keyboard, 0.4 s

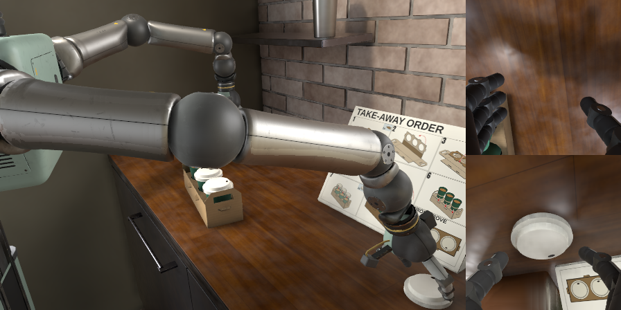R 333 507 592, 42 90 13, -30 1 95, 84, tips 0 -52 145, 23 101 131, 0 50 146, -23 102 129. L -43 400 1304, 0 100 0, 97 0 25, 89, tips 0 54 145, 23 -54 147, 0 -53 147, -23 -52 147. Base. Camera 1452, -3 36 93, 100 8 0

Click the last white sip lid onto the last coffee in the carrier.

R> d8 f15 w3 x25 thumb 0 11 0 middle 0 -14 1
